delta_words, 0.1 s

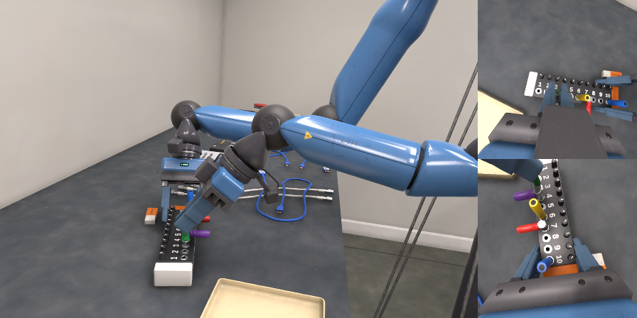R -98 345 680, 3 86 -51, -100 0 -7, 60. L -75 292 558, -63 78 -5, -8 0 100, 12. Camera 375, 2 30 96, 100 -6 0

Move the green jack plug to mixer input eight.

R right 3 down 23 near 6 tipaway 0 close 12 L left 4 up 12 tipleft 1 close 12
